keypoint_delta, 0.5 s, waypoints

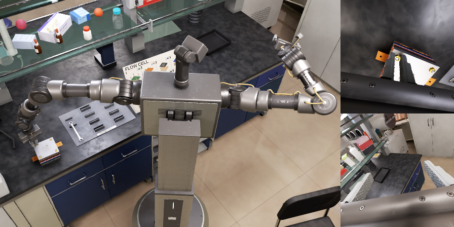R 634 1066 1433, 25 29 92, 94 18 -31, 110. L -721 1620 1148, 0 100 0, 75 0 66, 12. Base. Camera 1710, 3 76 65, 100 -3 0

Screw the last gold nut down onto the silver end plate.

R500500500 L499501499502500467501500533 B500500500
